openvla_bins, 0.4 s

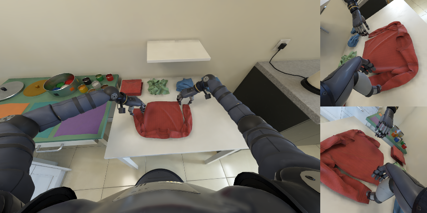R 175 -24 764, 0 60 80, -100 -3 2, 43, tips 15 17 124, 21 76 125, 4 76 125, -13 77 122, -28 78 109. L -147 38 690, -6 63 77, -89 32 -33, 47, tips 15 -16 124, 21 -77 125, 4 -78 125, -12 -78 122, -27 -81 109. Base. Camera 663, 0 -60 -80

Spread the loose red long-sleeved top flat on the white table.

141 134 132 128 123 122 117 128 128 128 128 128 128 128 128 128 128 128 128 128 128 128 118 116 155 131 153 151 125 128 128 128 128 128 128 128 128 128 128 128 128 128 128 128 128 128 128
